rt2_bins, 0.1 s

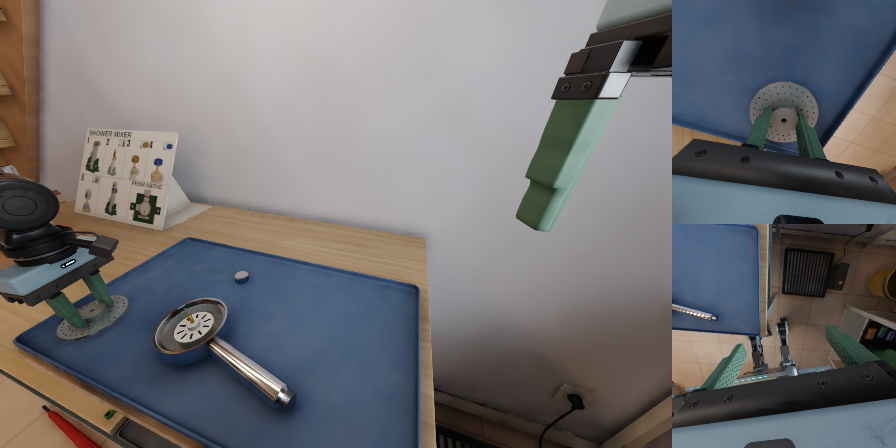R 387 -192 286, 0 0 -100, 0 -100 0, 110. L 531 435 23, -1 1 -100, -98 17 1, 34. Base. Camera 255 0 347, 88 0 -48, 0 -100 0

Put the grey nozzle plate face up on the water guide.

0 128 128 128 128 128 128 0 128 127 135 128 128 128 189 128 128 128
